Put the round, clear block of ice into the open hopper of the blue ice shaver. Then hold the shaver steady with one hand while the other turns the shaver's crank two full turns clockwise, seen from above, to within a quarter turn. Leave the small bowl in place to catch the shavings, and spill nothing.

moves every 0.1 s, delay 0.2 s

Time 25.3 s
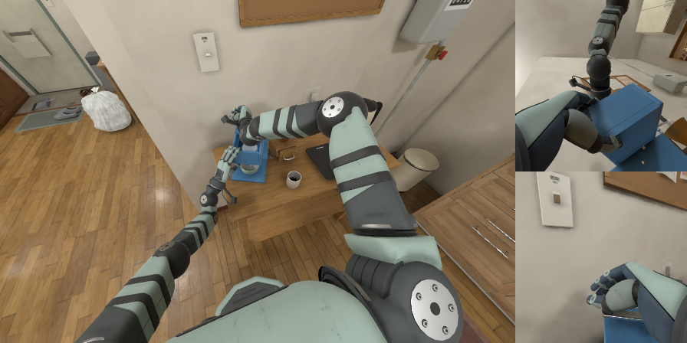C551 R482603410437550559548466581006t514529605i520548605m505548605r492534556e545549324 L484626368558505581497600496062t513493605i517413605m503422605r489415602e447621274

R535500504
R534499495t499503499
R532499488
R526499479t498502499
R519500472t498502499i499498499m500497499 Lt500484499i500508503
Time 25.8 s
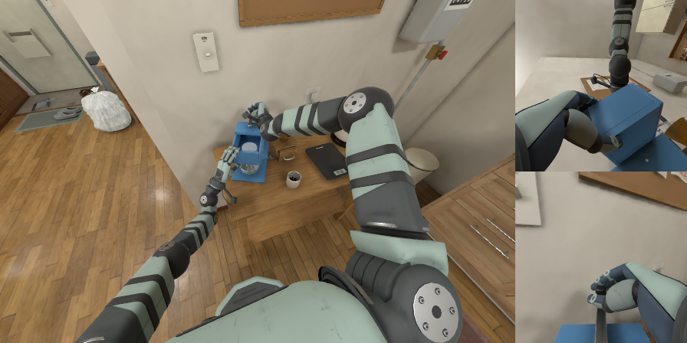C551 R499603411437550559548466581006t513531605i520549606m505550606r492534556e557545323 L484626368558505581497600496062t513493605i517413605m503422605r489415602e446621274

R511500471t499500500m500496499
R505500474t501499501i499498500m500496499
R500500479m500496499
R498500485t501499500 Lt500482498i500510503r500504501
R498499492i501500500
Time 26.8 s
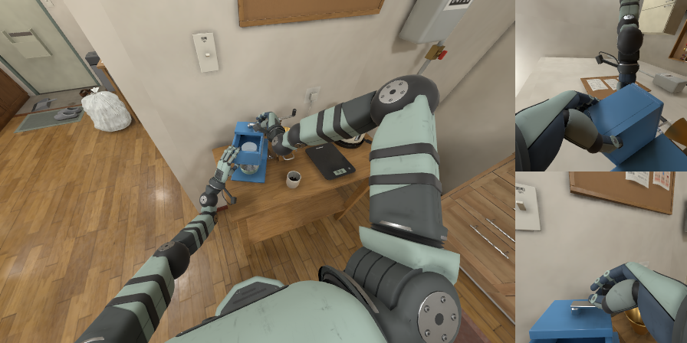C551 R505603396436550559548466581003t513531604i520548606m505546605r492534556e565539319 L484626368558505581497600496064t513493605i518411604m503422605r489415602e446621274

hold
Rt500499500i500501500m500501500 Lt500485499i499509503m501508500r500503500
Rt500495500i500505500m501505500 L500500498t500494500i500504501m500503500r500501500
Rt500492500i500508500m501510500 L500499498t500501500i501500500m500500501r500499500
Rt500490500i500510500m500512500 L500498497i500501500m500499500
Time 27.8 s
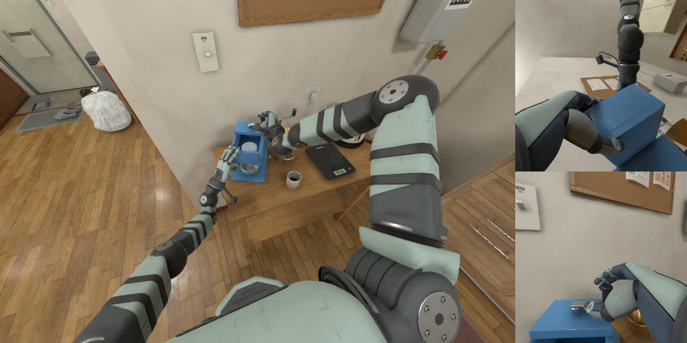C551 R505603396436550559548466581037t512515604i520565605m505565605r492534556e565539319 L484625368558505581497600496069t513498604i518413605m503420606r489413602e444620274

R513483485 L485495478t500515497m500492499r500499500e456496492
R516480483 L483495474t500509498e458494490
R519476481 L482494471e461492488
R521473480 L481492470t500499501e461492484
R521471480 L481488470e463491483
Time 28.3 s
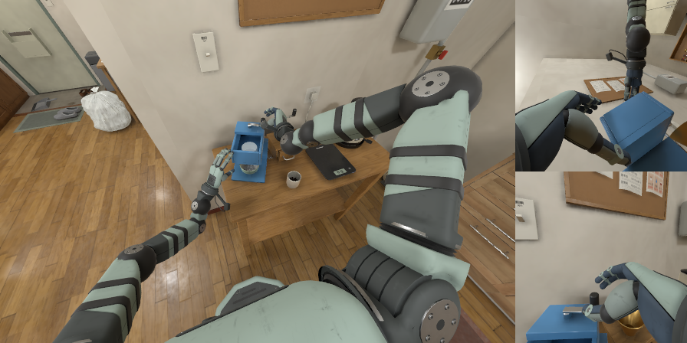C551 R512594389436550559548466581040t512513604i520566605m505566606r492534556e575532312 L476623357557506582497600495081t513512602i518411604m503411605r489410602e422617270

R520472481 L481487471e466489483
R516477484 L484489476e474492484
R511484488 L488492483e483497486
R505491494 L494496490e491500491
R502496498 L498498496
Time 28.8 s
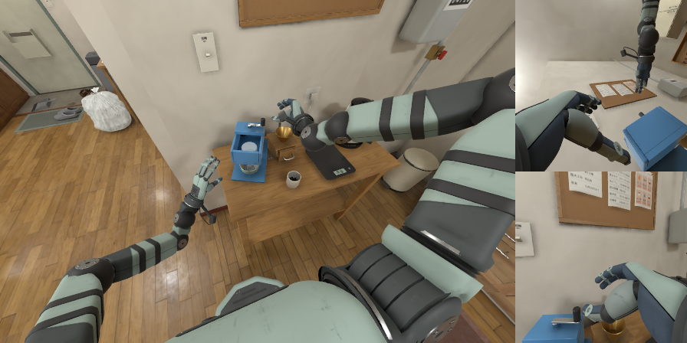C551 R522581380436550559548466581040t512513604i520566605m505566606r492534556e588527299 L467618345557505582497600496081t513510603i518411604m503410605r489410602e405613261

hold
hold
hold
hold
hold
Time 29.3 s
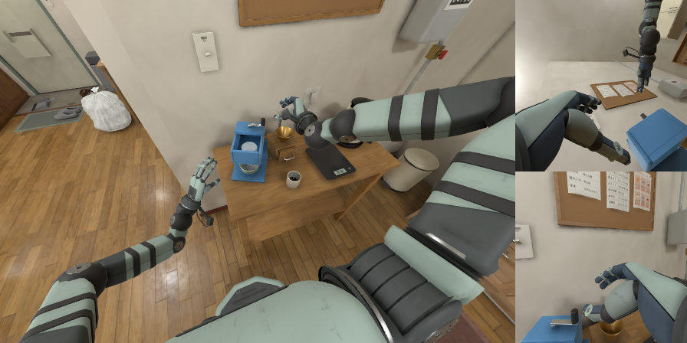C551 R522580380436550559548466581040t512513604i520566605m505566606r492534556e589526298 L467617344558505582497600496081t513510603i518411604m503410605r489410602e404612260

hold
hold
hold
hold
hold
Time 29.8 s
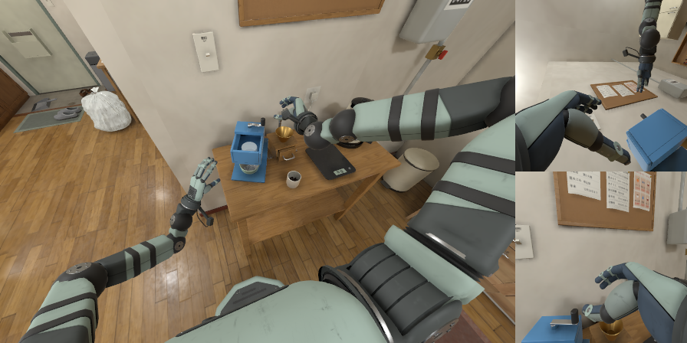C551 R522580380436550559548466581040t512513604i520566605m505566606r492534556e589526298 L467617344558505582497600496081t513510603i518411604m503410605r489410602e404612260

done
